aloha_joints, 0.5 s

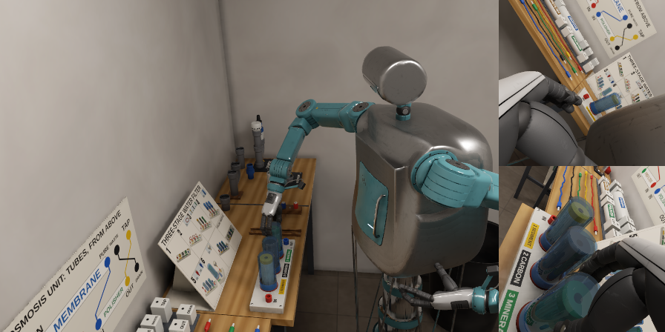R joints 70 71 -102 118 59 -28 11, 378 -249 141, -1 1 -100, 69 73 0, 51, tips 16 15 124, 24 81 125, 7 81 125. L joints -66 -13 38 121 118 -82 -12, 63 203 218, 24 -97 3, -91 -22 34, 96, tips 15 12 123, 21 -106 124, 4 -106 125. Torso joints 419. Base. Camera 588 1044 1017, -10 -90 -42, -98 15 -9
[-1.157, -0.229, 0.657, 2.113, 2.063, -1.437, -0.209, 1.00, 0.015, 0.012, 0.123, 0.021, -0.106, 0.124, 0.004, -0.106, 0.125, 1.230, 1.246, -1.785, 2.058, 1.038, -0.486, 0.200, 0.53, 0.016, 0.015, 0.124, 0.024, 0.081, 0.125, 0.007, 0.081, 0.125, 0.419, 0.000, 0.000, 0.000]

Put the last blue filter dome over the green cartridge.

[-1.157, -0.230, 0.656, 2.116, 2.061, -1.435, -0.207, 1.00, 0.015, 0.012, 0.123, 0.021, -0.106, 0.124, 0.004, -0.106, 0.125, 0.714, 1.125, -1.291, 2.265, 0.284, -1.182, 1.373, 0.38, 0.017, 0.038, 0.119, 0.022, 0.068, 0.123, 0.006, 0.070, 0.123, 0.419, 0.000, 0.000, 0.000]
